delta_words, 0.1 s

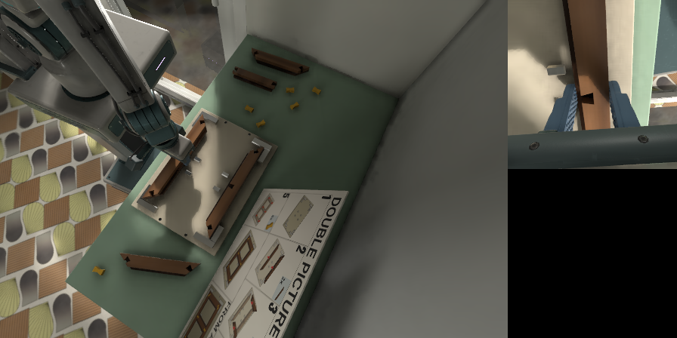R -203 643 260, 0 100 0, -87 0 49, 33. Base. Camera 1522, -1 94 33, 100 1 0

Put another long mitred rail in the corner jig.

R down 7 near 1 tipaway 0 close 33 B500500500
